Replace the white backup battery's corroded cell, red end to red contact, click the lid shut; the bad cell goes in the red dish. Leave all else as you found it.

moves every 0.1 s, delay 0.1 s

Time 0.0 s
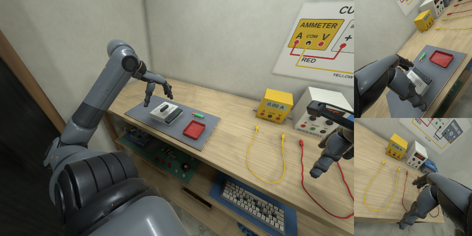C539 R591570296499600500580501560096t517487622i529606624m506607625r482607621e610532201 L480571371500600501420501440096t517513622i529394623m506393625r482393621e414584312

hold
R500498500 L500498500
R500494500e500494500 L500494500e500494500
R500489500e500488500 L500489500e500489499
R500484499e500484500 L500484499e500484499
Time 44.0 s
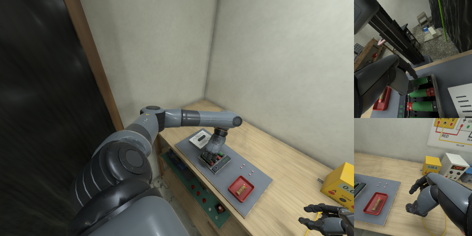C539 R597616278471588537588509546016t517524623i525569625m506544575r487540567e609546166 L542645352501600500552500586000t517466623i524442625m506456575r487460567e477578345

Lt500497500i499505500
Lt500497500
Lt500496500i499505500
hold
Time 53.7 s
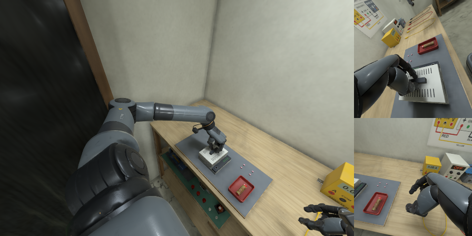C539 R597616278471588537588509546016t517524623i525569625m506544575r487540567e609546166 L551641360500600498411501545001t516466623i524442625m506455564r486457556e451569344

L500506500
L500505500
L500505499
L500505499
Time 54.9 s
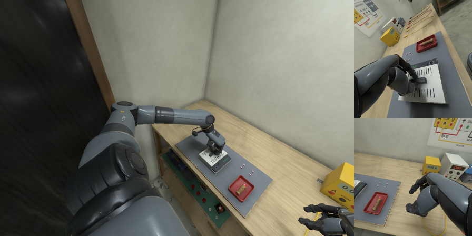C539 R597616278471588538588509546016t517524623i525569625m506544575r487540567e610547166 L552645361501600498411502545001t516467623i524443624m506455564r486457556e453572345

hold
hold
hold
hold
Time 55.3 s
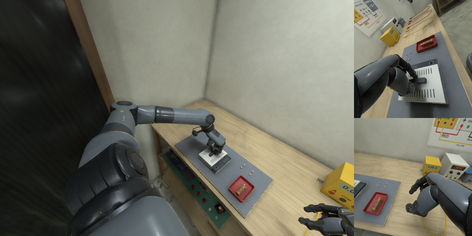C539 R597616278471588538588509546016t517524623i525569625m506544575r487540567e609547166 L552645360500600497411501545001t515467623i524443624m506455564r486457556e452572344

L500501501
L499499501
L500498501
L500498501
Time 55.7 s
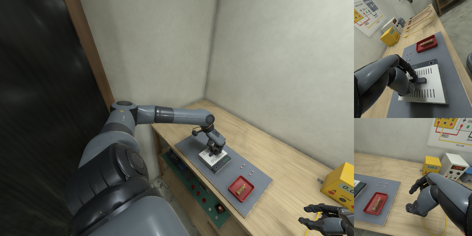C539 R597616278471588538588509546016t517524623i525569625m506544575r487540567e609546166 L551645360500600497411501545001t515467623i524443624m506455564r486457556e452572344

hold
L500498501500500500500
L500498500
hold
hold
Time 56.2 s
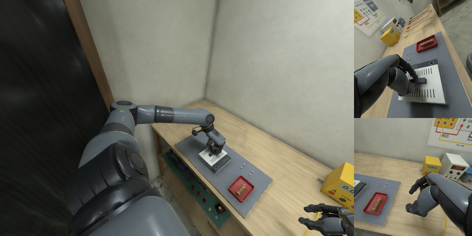C539 R597616278471588537588510546016t517524623i525569625m506544575r487540567e609546165 L551644360500600497411501545001t515467623i524443624m506455564r486457556e452571344

L500499500t502494499i500506498
Lt500501500i500501500
Li500499500
Lt500501500i500498500
Lt500501500i500498500
L500499499t500503500i500497500
L500492499t501509500i501490500m500501504r500501504
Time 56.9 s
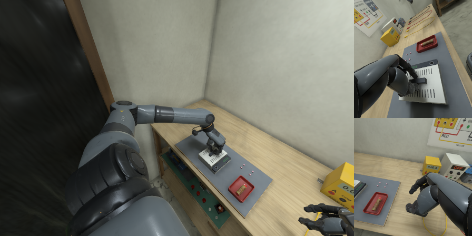C539 R597616278471588537588509546016t517524623i525569625m506544575r487540567e609546165 L551644360500600497411501545005t515469623i525440625m506455564r486457556e452571344

L500483499t501513500i501486500m500501507r500502506
L503476497t501510500m500502508r500502508
L507472493t501505500m500500506
L513470486m500500504r500500504
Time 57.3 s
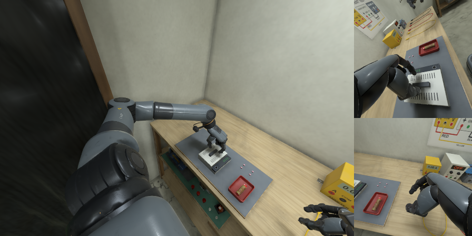C539 R597616278471588537588509546016t517524623i525569625m506544575r487540567e609546166 L552636359500600498411501545022t516481623i526427625m506457571r487460563e451568344

L518471482m500499503r500500503
L515478485
L510486490
L504494494
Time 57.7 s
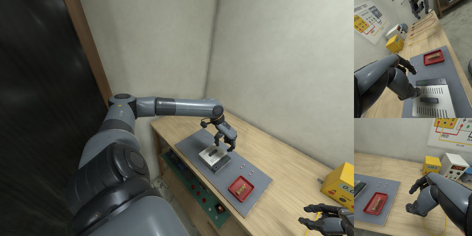C539 R597616278471588538588510546016t517524623i525569625m506544575r487540567e609546166 L558625353500600498411501545024t516481623i526426625m506456574r487460567e453565346

L501498498
hold
hold
hold
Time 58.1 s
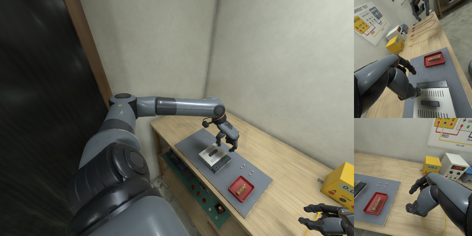C539 R597616278471588537588509546016t517524623i525569625m506544575r487540567e609546165 L559624352500600497411501545024t516481623i526426625m506456575r487460567e453565346

hold
hold
hold
hold
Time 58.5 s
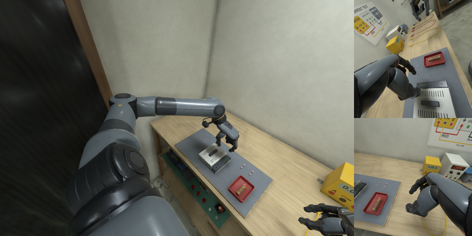C539 R597616278471588537588509546016t517524623i525569625m506544575r487540567e609546166 L559624352500600497411501545024t516481623i526426625m506456575r487460567e453565346

hold
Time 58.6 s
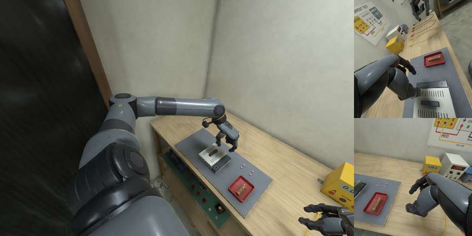C539 R597616278471588537588509546016t517524623i525569625m506544575r487540567e609546166 L559624352500600497411501545024t516481623i526426625m506456575r487460567e453565346

L500500500
done
